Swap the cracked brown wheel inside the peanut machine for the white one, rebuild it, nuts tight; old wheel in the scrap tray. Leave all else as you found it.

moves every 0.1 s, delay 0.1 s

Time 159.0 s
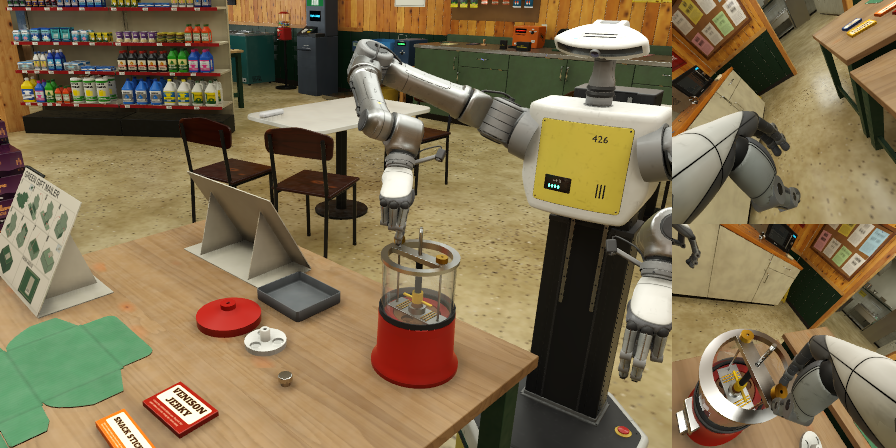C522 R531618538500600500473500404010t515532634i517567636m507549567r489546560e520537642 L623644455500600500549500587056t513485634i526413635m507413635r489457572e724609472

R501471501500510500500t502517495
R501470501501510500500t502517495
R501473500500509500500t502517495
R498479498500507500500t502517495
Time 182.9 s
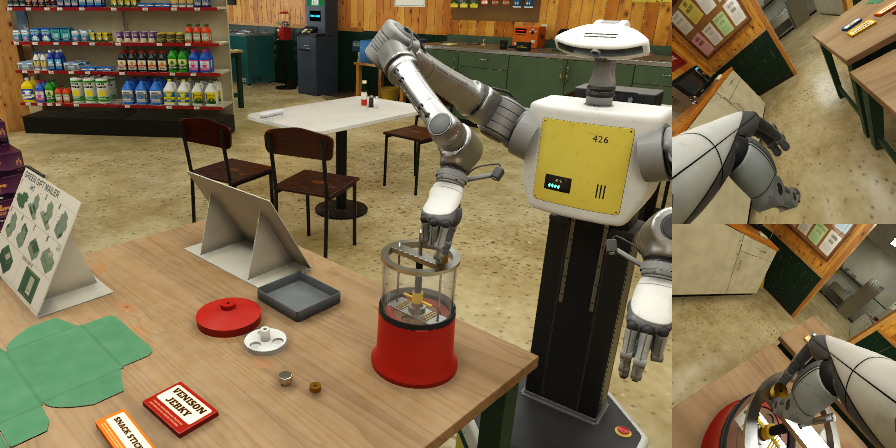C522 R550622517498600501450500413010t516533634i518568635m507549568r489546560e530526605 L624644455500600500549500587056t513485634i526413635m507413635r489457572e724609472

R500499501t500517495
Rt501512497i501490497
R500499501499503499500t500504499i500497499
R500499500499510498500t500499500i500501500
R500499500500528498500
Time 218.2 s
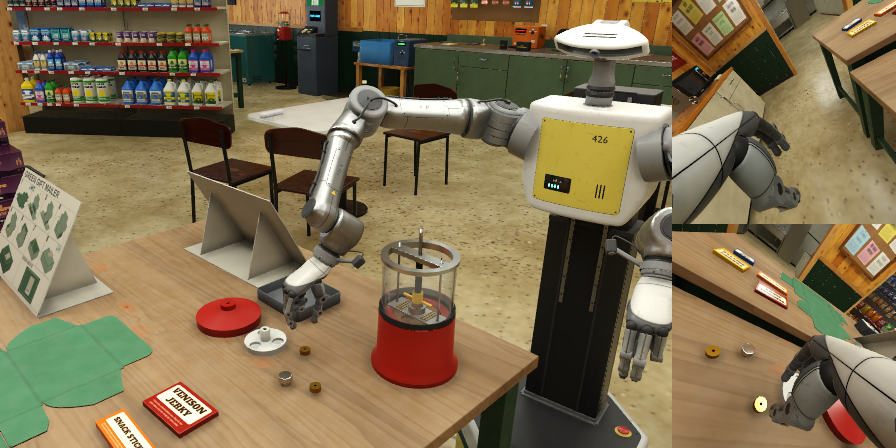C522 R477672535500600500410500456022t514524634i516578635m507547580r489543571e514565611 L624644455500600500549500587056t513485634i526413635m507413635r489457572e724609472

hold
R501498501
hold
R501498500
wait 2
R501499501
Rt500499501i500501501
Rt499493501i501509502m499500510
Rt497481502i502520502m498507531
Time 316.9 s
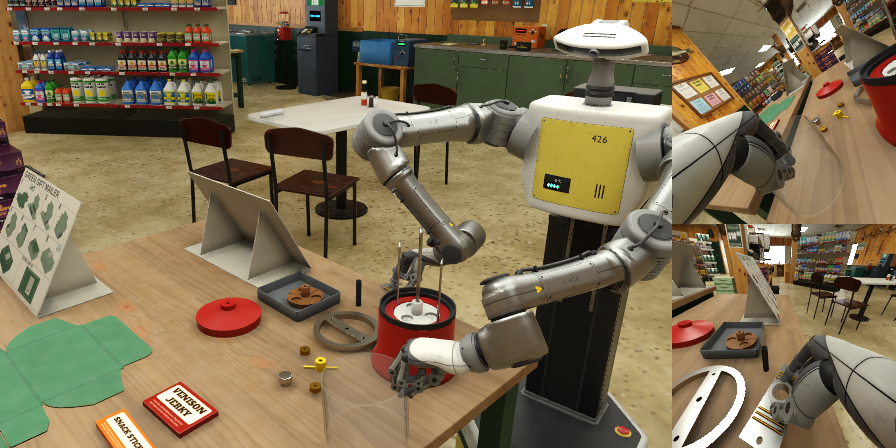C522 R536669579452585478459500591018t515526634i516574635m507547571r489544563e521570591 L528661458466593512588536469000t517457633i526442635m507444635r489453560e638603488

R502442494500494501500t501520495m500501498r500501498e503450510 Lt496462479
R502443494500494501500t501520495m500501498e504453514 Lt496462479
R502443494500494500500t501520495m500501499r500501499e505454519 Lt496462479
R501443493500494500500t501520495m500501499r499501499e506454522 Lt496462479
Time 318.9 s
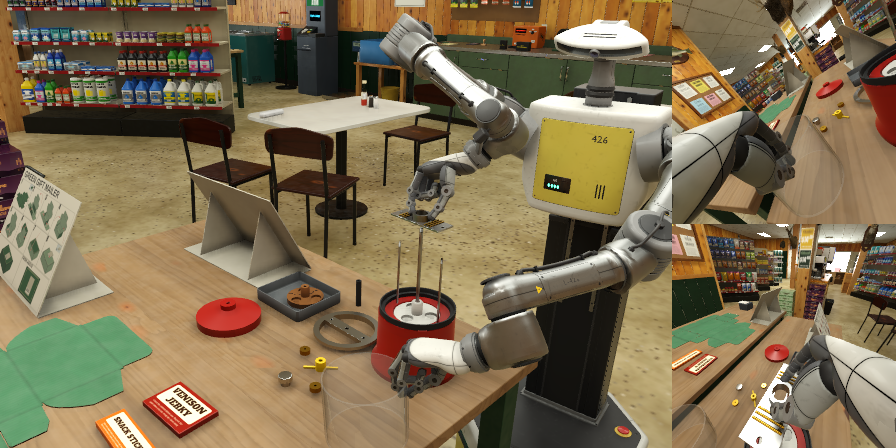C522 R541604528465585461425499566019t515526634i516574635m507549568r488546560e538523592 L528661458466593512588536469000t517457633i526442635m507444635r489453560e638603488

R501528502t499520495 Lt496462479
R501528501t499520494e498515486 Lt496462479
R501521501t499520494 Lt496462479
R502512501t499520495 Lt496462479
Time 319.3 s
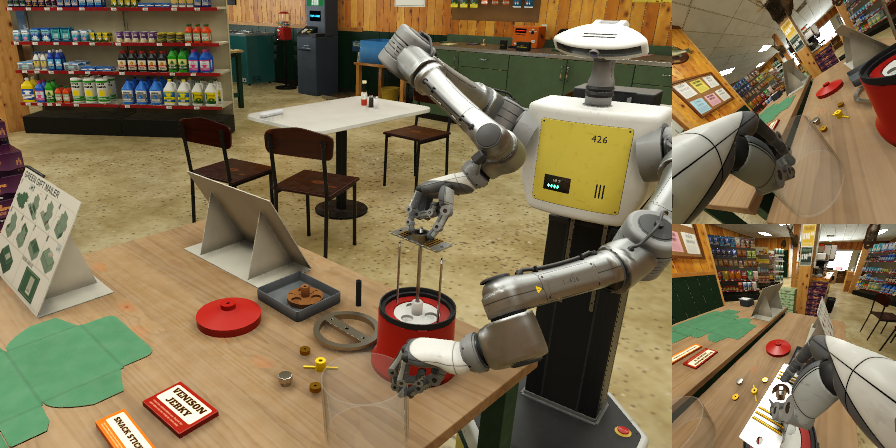C522 R541614528465585460425500566019t515526634i516574635m507549568r488546560e538528588 L528661458466593512588536469000t517457633i526442635m507444635r489453560e638603488

Rt499520495 Lt496462479
Rt499520495 Lt496462479
Rt499520495 Lt496462479
Rt499520495 Lt496462479
Rt498520495 Lt496462479
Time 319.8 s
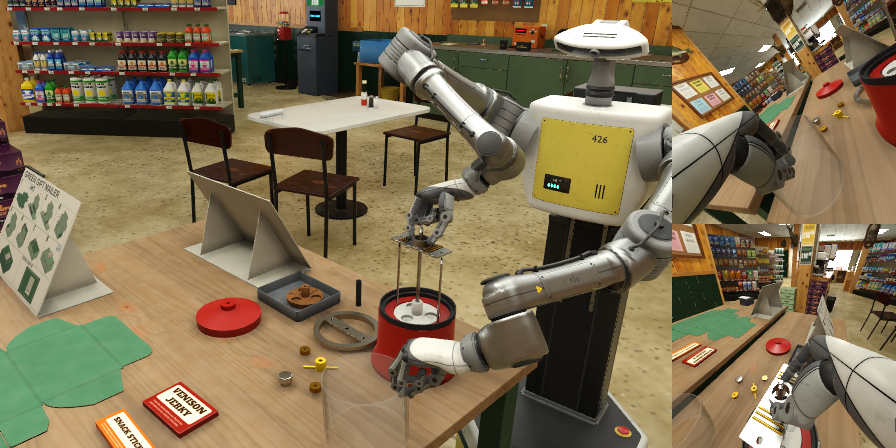C522 R541616528465585460425500566019t515526634i516574635m507549568r488546560e537529587 L528661458466593512588536469000t517457633i526442635m507444635r489453560e638603488

Rt498520495 Lt496462479
Rt498520495 Lt496462479
Rt498520494 Lt496462479
R501500501500499500500t498520494 Lt496462479
R501502501499497501500t498520494 Lt496462479
R501503502499497501500t498520495 Lt496462479
R501503502t498520495 Lt496462479
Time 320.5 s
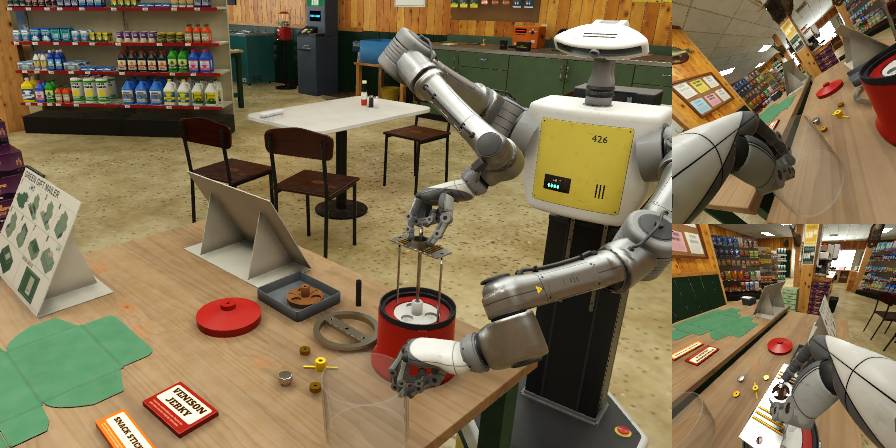C522 R541617528465584458423500564019t515526634i516574635m507549568r488546560e537529587 L528661458466593512588536469000t517457633i526442635m507444635r489453560e638603488

R501503501t498520495 Lt496462479
R502504501t498520495 Lt496462479
R502504501t498520495 Lt496462479
R501503501t498520494 Lt496462479
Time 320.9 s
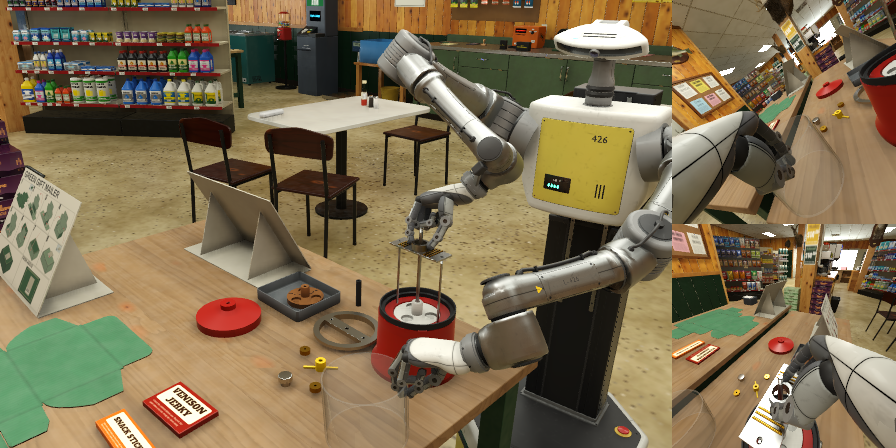C522 R541619528465584458423500563019t515526634i516574635m507549568r488546560e537531586 L528661458466593512588536469000t517457633i526442635m507444635r489453560e638603488

R501502501t497520494 Lt496462479
Rt497520494 Lt496462479
Rt497520495 Lt496462479
Rt497520495 Lt496462479
Rt497520495 Lt496462479
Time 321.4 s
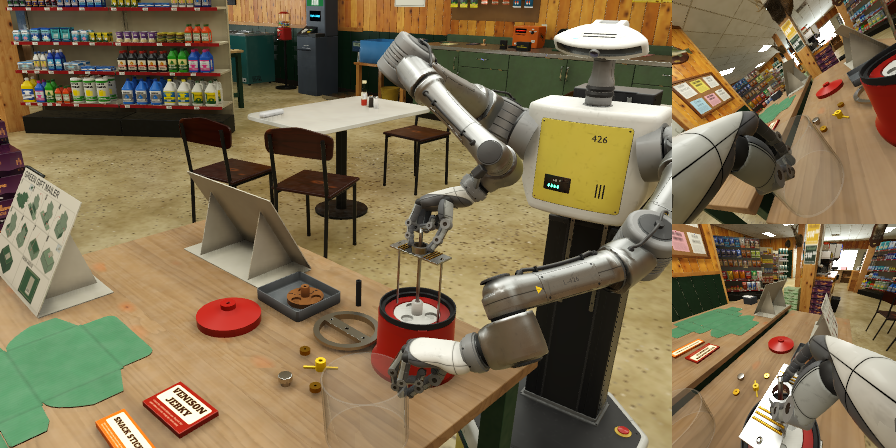C522 R541620528465584458423500563019t515526634i516574635m507549568r488546560e537531586 L528661458466593512588536469000t517457633i526442635m507444635r489453560e638603488

R501503501t497520494 Lt496462479
R501513501t497521494 Lt496462479
R501525501t497520494 Lt496462479
R501537500t497520494 Lt496462479
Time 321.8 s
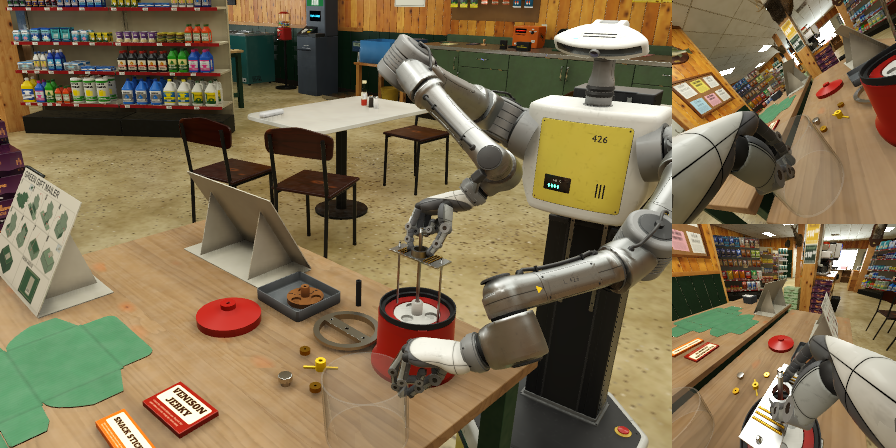C522 R541626528465584458423500563019t515526634i516574635m507549568r488546560e536535583 L528661458466593512588536469000t517457633i526442635m507444635r489453560e638603488

R501543500t497520494 Lt496462479
R502546501t497520495 Lt496462479
R502542502t497520495 Lt496462479
R502536502t496520495e501526486 Lt496462479
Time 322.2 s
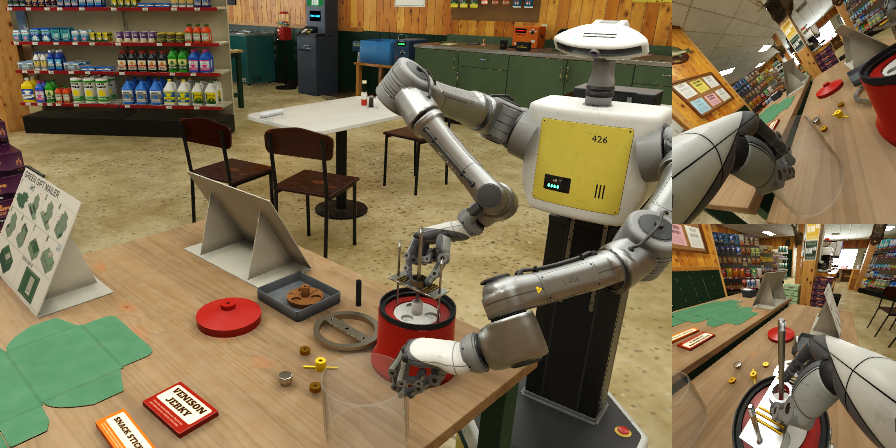C522 R541644528465584459423499564019t515526634i516573635m507549568r488546560e536548576 L527661458466593512588536469000t517457633i526442635m507444635r489453560e638603488

R501529502t496520494 Lt496462479
R501523501t496521494 Lt496462479
R501517501t496521494 Lt496462479
R501512501500499500500t496520494 Lt496462479
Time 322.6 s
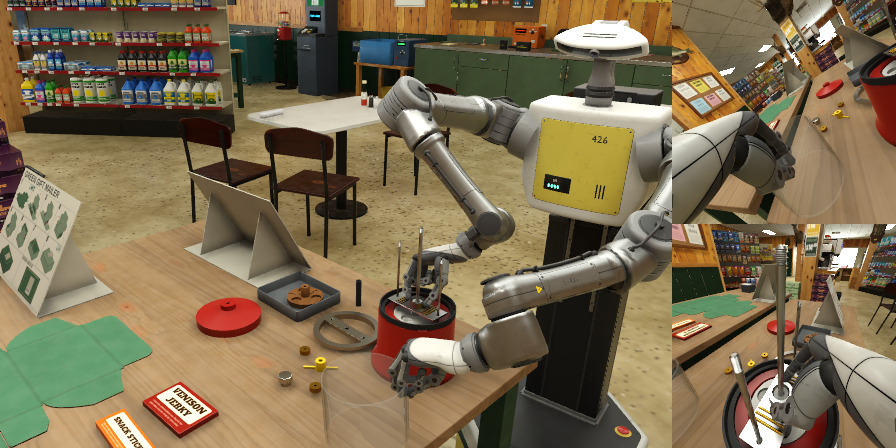C522 R541655528465584458423500564019t515526634i516574635m507549568r488546560e536555572 L528661458466593512588536469000t517457633i526442635m507444635r489453560e638603488

R501507501t496520494 Lt496462479
Rt496520494 Lt496462479
Rt496520495 Lt496462479
Rt496520495 Lt496462479
Rt496520495 Lt496462479
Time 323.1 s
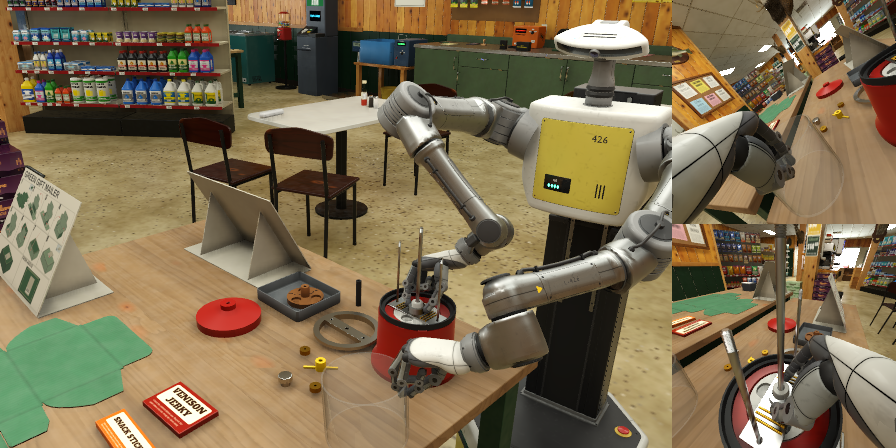C522 R541657528466584458422500563019t515526634i516574635m507549568r488546560e536557572 L528661458466593512588536469000t517457633i526442635m507444635r489453560e638603488

R501500501t497511498i502489498 Lt496462479
Rt500501500i500499500 Lt496462479
Rt500499500i500501500 Lt496462479
Lt496462479
Rt500499500i500501500 Lt496462479
Rt500499500 Lt496462479
Rt499495500i500504500 Lt496462479
Rt499493500i500506500m500499505r500498505 Lt496462479
Rt499493500i500505500m500499506r501497507 Lt496462479
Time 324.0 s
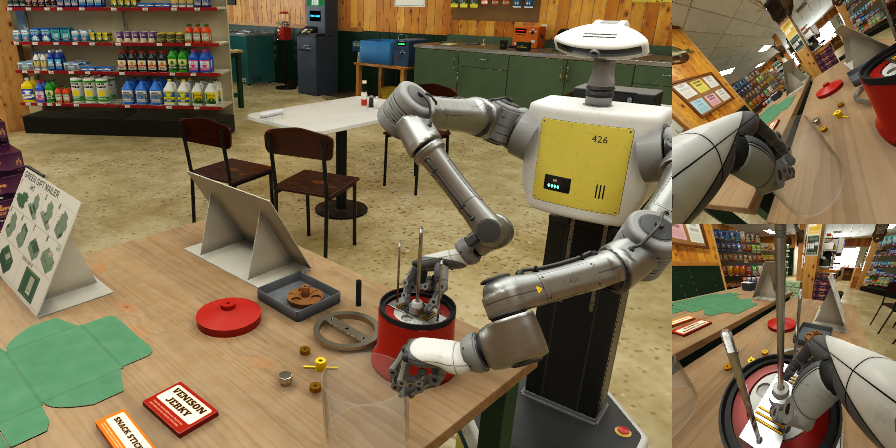C522 R541657528466584458422500563023t514524634i516578635m507549568r488546560e536557572 L528661458466593512588536469000t517457633i526442635m507444635r489453560e638603488

Rt499493500m500500506r501497507 Lt496462479
R501496501m500500507r501499506 Lt496462479
R501487501t499495501r500500504 Lt496462479
R501474500t500499501m500499505 Lt496462479
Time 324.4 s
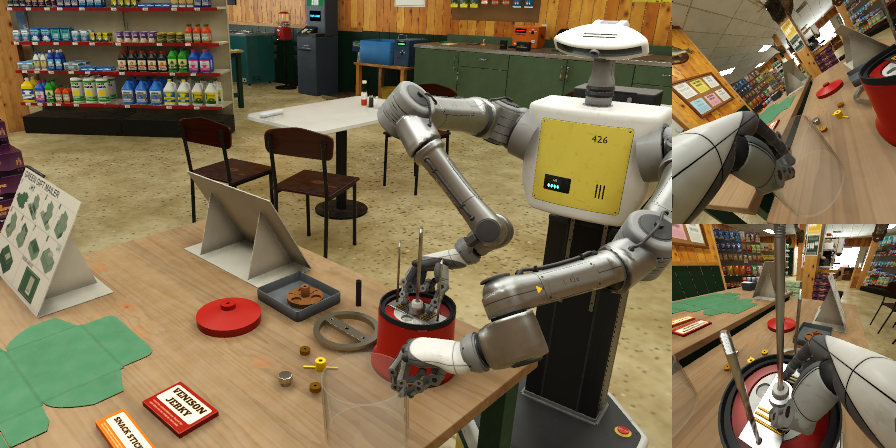C522 R541657528466584458422500563030t513518634i516582635m507548575r489543568e536557572 L528661458466593512588536469000t517457633i526442635m507444635r489453560e638603488

R501462501t500503500 Lt496462479
R501453501r500500501 Lt496462479
R501449501 Lt496462479
R501447500 Lt496462479
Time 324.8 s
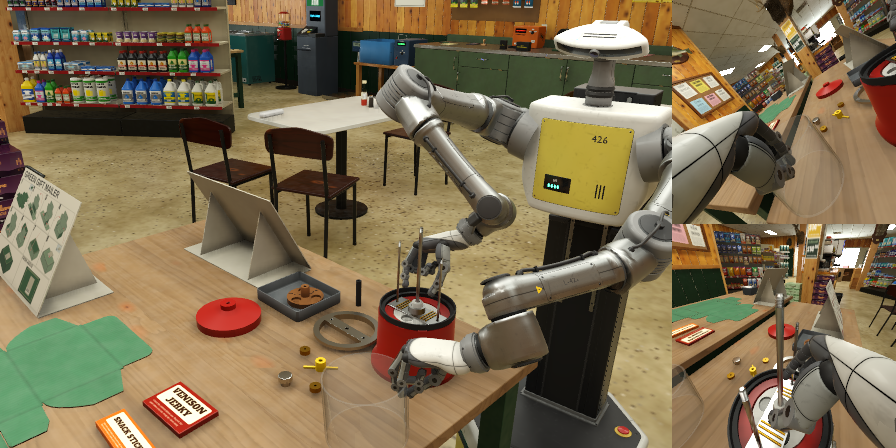C522 R541640528466584458422500563029t513519634i516582635m507547580r489543571e536543579 L528661458466593512588536469000t517457633i526442635m507444635r489453560e638603488

R501446500e503465520 Lt496462479
R500446500e505466520 Lt496462479
R501446500 Lt496462479
R501452501 Lt496462479
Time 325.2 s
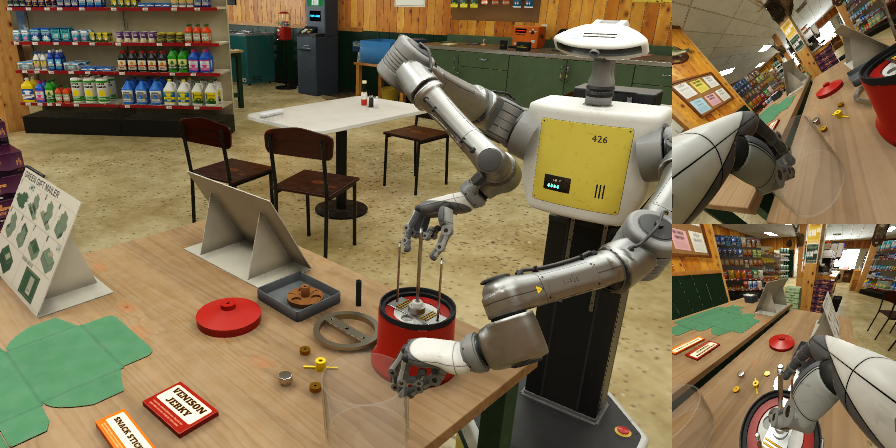C522 R541618528466584458422500563029t513519634i516582635m507547580r489543571e537528588 L528661458466593512588536469000t517457633i526442635m507444635r489453560e638603488

R501460501 Lt496462479
R495473500500499500500 Lt496462479
R484487500500497500500 Lt496462479
R469496500500494500500 Lt496462479
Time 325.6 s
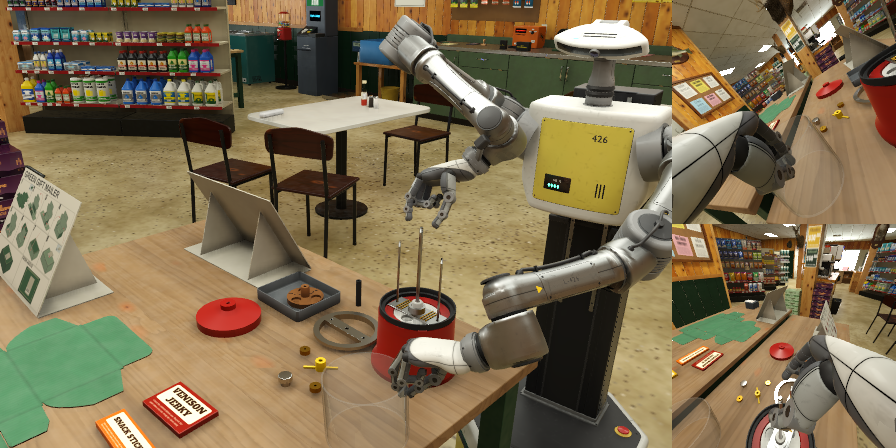C522 R540604528467584458421500562029t513519634i516582635m507547580r489543571e537522596 L528661458466593512588536469000t517457633i526442635m507444635r489453560e638603488

R456499501500490500500 Lt496462479
R448499501500488500500 Lt496462479
R445500502499487501500 Lt496462479
R446505501499487501500e482512535 Lt496462479
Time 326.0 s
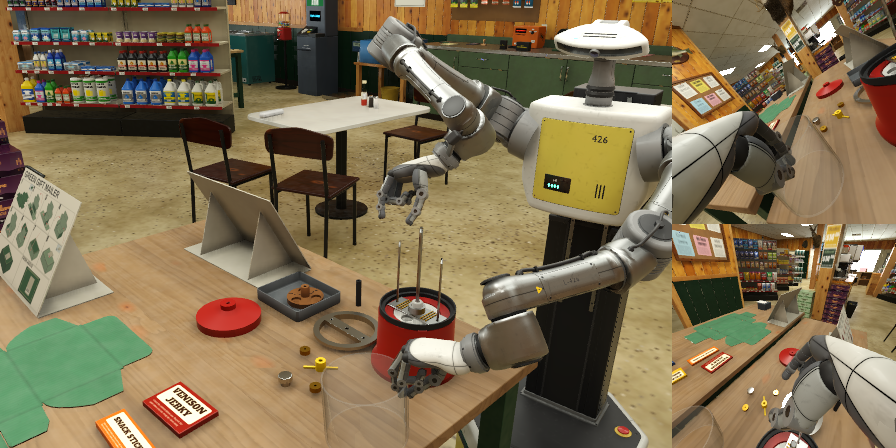C522 R521604527473585454414500550029t513519634i516582635m507547580r489543571e529526611 L527661459466593512588536469000t517457633i526442635m507444635r489453560e638603488

R450516501500486500500 Lt496462479
R458529500500485500500 Lt496462479
R470541501500485501500 Lt496462479
R479549501499486501500 Lt496462479
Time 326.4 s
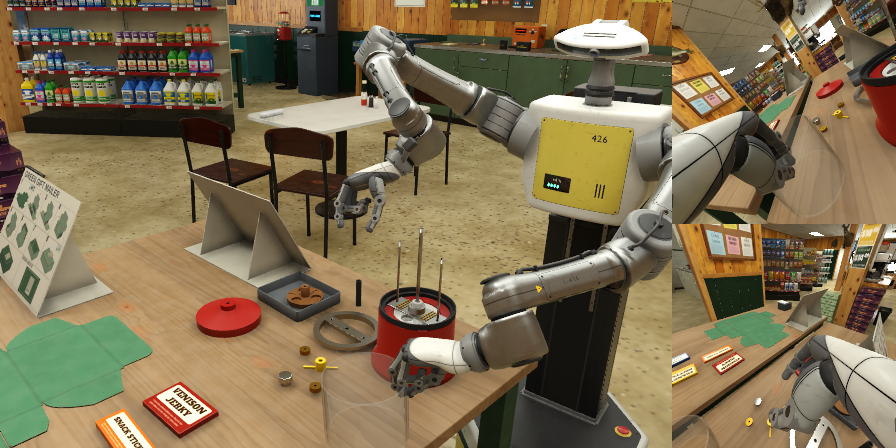C522 R504610527482585450406500535029t513519634i516582635m507547580r489543571e524531619 L528661459466593512588536469000t517457633i526442635m507444635r489453560e638603488

R486553501499487500500e488528499 Lt496462479
R488553501499487500500 Lt496462479
R489553501500487500500 Lt496462479
R488554501500487500500 Lt496462479
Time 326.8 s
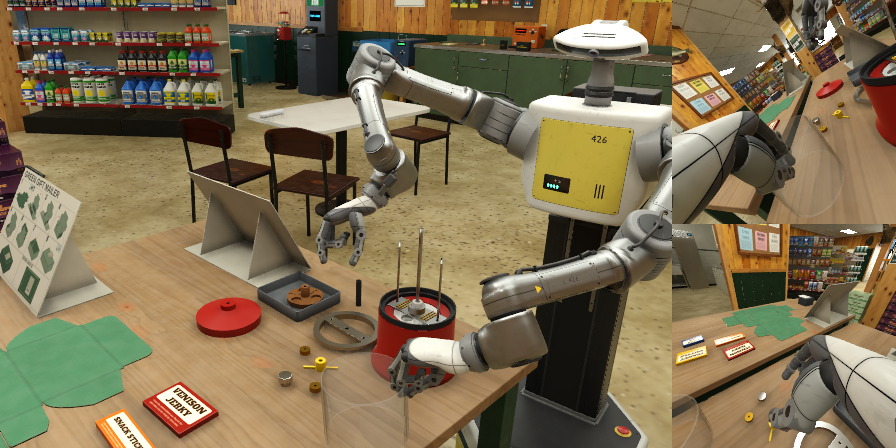C522 R496634527493585448401500514029t513519634i516582635m507547580r489543571e517545621 L527661459466593512588536469000t517457633i526442635m507444635r489453560e638603488

R488554500500487500500 Lt496462479
R488554500499488500500e492535490 Lt496462479
R489554501499488500500e494534487 Lt496462479
R491552501500489500500e495536488 Lt496462479
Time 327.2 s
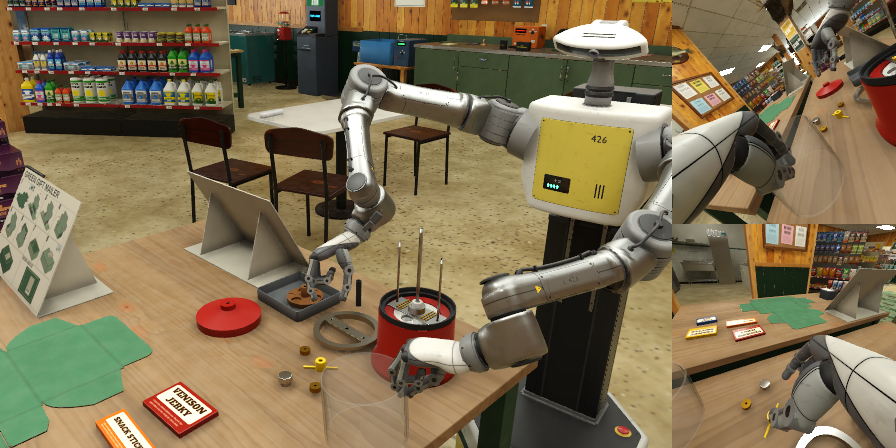C522 R490656527502585447400500496029t513519634i516582635m507547580r489543571e514557619 L527661459466593512588536469000t517457633i526442635m507444635r489453560e638603488

R494550501500491500500e496538488 Lt496462479
R496543500499494501500 Lt496462479
R499531501 Lt496462479
R502519501 Lt496462479
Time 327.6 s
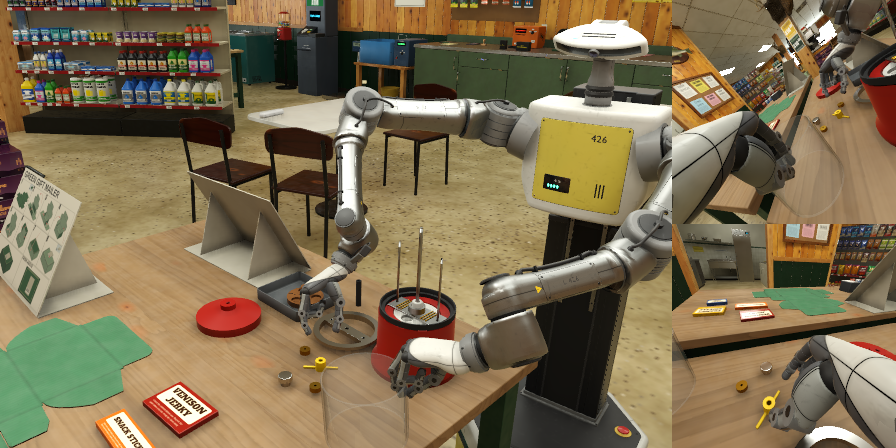C522 R487675527508585448401500485029t513519634i516582635m507547580r489543571e513570616 L527661458466593512588536469000t517457633i526442635m507444635r489453560e638603488

R503508500500500500500 Lt496462479
Lt496462479
Lt496462479
Lt496462479
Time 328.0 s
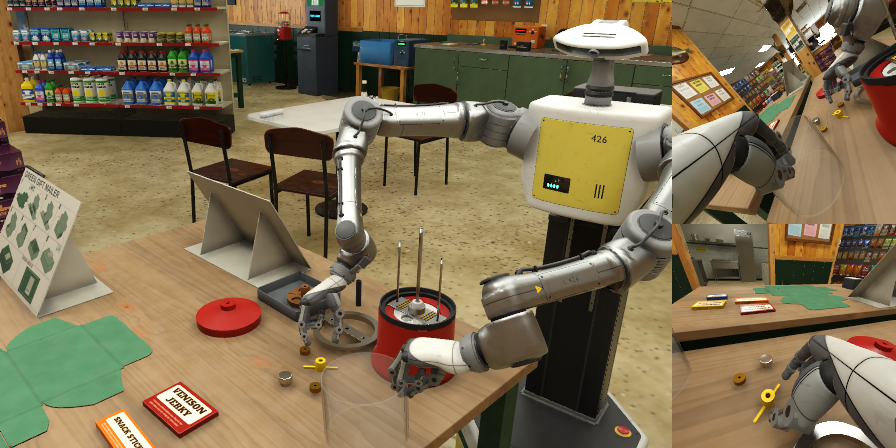C522 R487679527508585448401500485029t513519634i516582635m507547580r489543571e513572615 L528661458466593512588536469000t517457633i526442635m507444635r489453560e638603488

Lt496462479
Lt496462479
Lt496462479
Lt496462479
R500501498t500502500i500497500 Lt496462479
R499508493t501504500i500495500 Lt496462479
R498514489 Lt496462479
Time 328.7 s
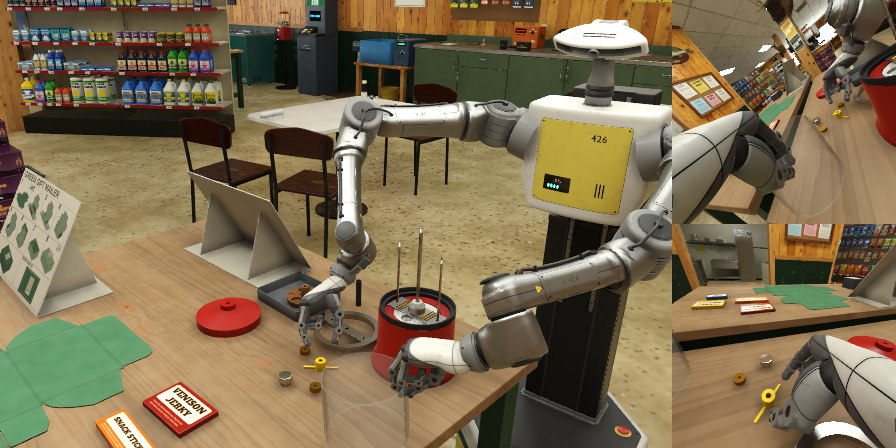C522 R487681526508585448401500485026t514521634i516580635m507547580r489543571e513574614 L527661459466593512588536469000t517457633i526442635m507444635r489453560e638603488

R500517488t500500501i500499500 Lt496462479
R501515490499501501500t500504499i500495499m500500499r500500499 Lt496462479
R502512492t500499500i500499500m500500501r500501500 Lt496462479
R502507495t500502500i500498500m500500501 Lt496462479
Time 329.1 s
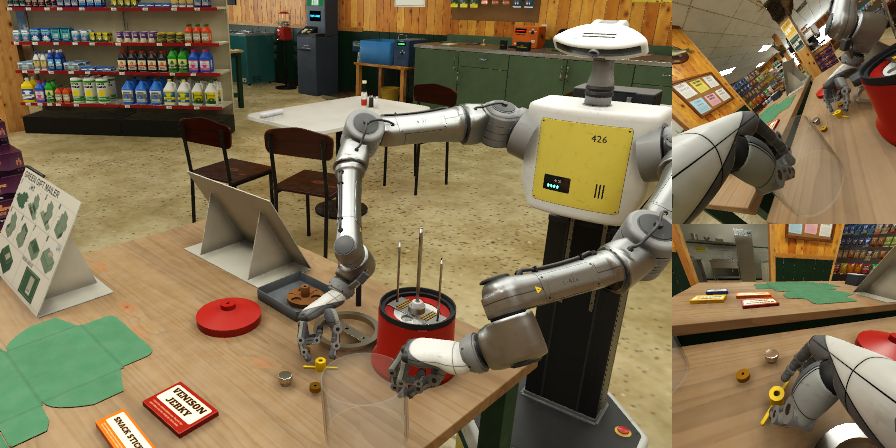C522 R486687522508585447401500485022t514524634i516576635m507547579r489543571e514579610 L527661458466593512588536469000t517457633i526442635m507444635r489453560e638603488

R502502498500500500500t501508499i501493499m500500499r500500499 Lt496462479
R502499500t500500501i500501500m500501500r500499500 Lt496462479
Rt500499500 Lt496462479
Rm500500501r500500501 Lt496462479
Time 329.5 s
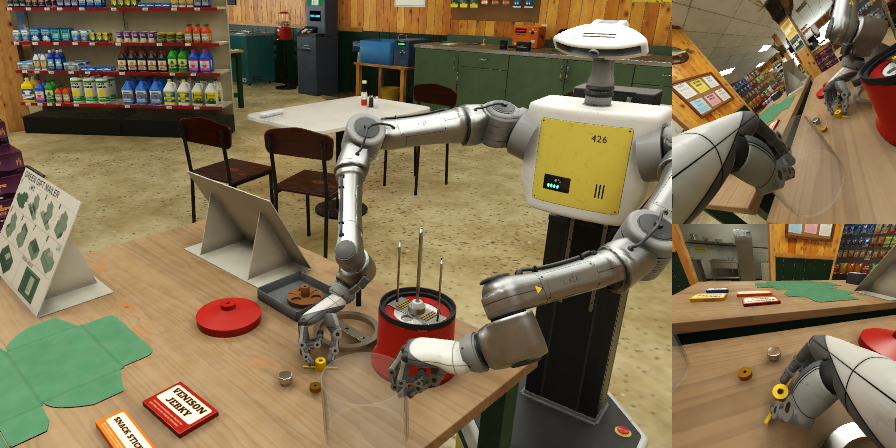C522 R486688521508585447401500485020t514525634i517575635m507547580r489543571e514581608 L527661458466593512588536469000t517457633i526442635m507444635r489453560e638603488

Rt500503500i499497500 Lt496462479
Rt501505500 Lt496462479
Rt501505500i500496500 Lt496462479
Rt501505500i500496500 Lt496462479
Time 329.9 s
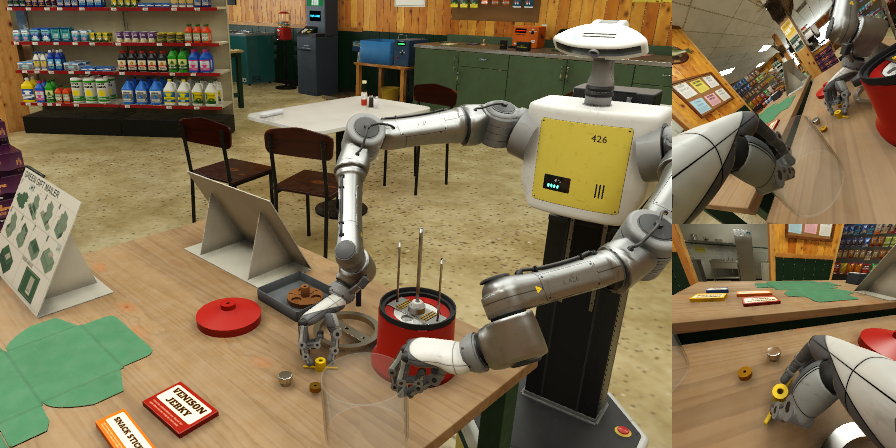C522 R486688521508585447401500485015t515529634i516573635m507547580r489543571e514581608 L527661458466593512588536469000t517457633i526442635m507444635r489453560e638603488

Ri500496500 Lt496462479
Rt500504500i500495500 Lt496462479
Rt500503500i500495500 Lt496462479
Rt500504500i500498500 Lt496462479
Rt500505498i501494498m500500499r500500499 Lt496462479
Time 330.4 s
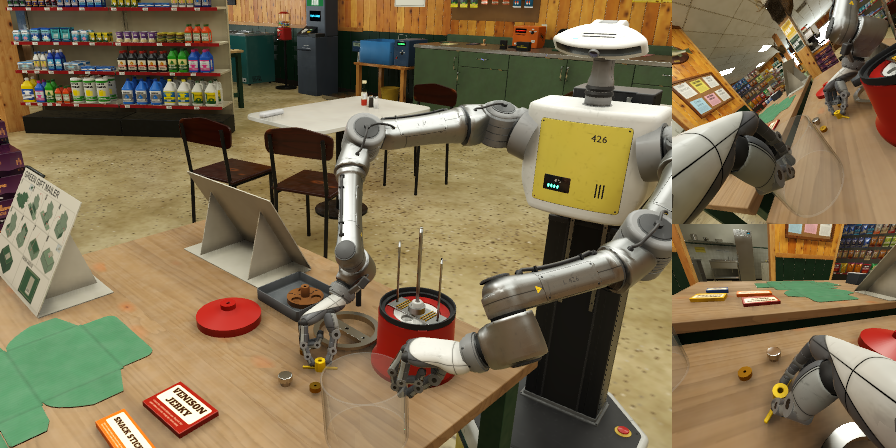C522 R486688521508585447401500485009t516532635i516569636m507547580r489543571e514581608 L527661459466593512588536469000t517457633i526442635m507444635r489453560e638603488

Rt501512496i502488496m500500497r500500497 Lt496462479
Rt501518494i503482494m500500496 Lt496462479
Rt502518494r500500497 Lt496462479
R502495500t502517495m500500497r500500497 Lt496462479
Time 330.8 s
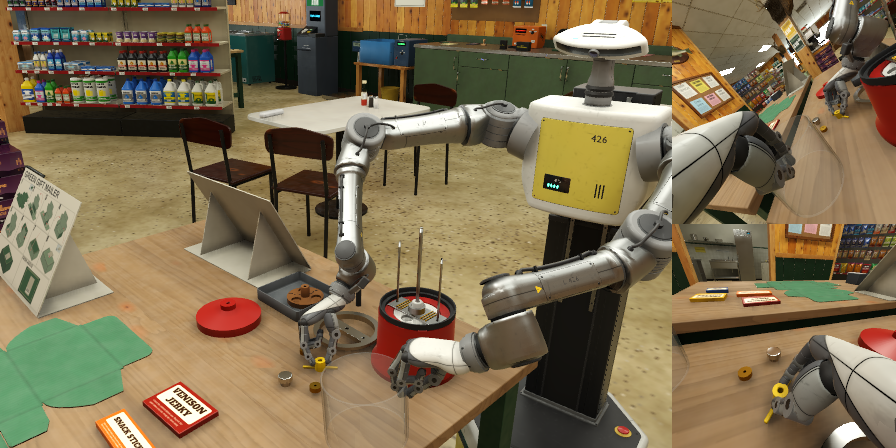C522 R486688521508585447401500485007t516534634i517567635m507547577r489543568e514581608 L527661459466593512588536469000t517457633i526442635m507444635r489453560e638603488

R502487500t501517495m500500497r500500497 Lt496462479
R502474501500501500500t501517495m500500497r500500497e500481497 Lt496462479
R503461502500502500500t501517495m500500497r500501497 Lt496462479
R506451501500504500500t501517495m500500497r500501497 Lt496462479
